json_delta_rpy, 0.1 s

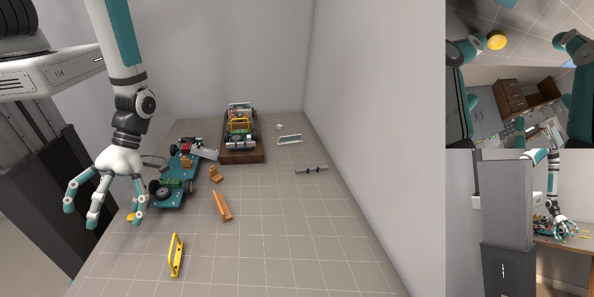R 272 -247 63, -33 -56 -76, -38 -66 64, 129, tips 0 -73 146, 70 -22 147, 43 58 147, -43 59 147, -70 -23 147. Base. Camera 571 -560 406, -6 84 -55, 99 0 -11

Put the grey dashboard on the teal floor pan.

{"arm": {"position": {"x": 0.1, "y": -0.2, "z": 5.2}}}
